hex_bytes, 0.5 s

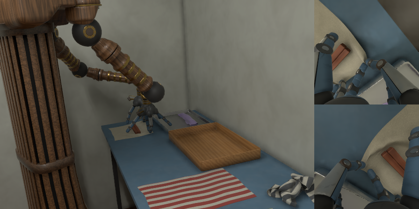R -107 708 1996, 0 100 0, -25 0 97, 15, tips 0 -18 177, 144 0 159, 0 16 177, -143 0 160. L -150 686 2161, 0 100 0, -25 0 97, 0, tips 0 9 180, 116 0 177, 0 -9 180, -116 0 177. Base. Camera 725, -2 26 97, 100 8 0

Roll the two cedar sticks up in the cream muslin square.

8058167FB800800800DDF8007F77FE800800800800800800800800800800800800800800800FFF800800800800800800800800800800800800800800800
